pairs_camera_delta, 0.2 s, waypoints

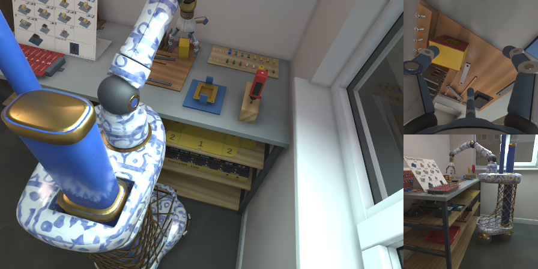R -80 -441 1186, -10 52 85, -26 81 -53, 126, tips 0 -71 147, 61 36 147, -62 35 146. Base. Camera 1628, 10 -62 -78

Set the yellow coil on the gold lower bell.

position x=-5 y=-14 z=+9 rotation rx=+2.0 ry=-5.5 rz=-8.9 grip=+1 index index_x=+0 index_y=+0 index_z=+0 middle middle_x=+0 middle_y=+0 middle_z=+0 | base forward=+0 left=+0 turn_left=+0.0
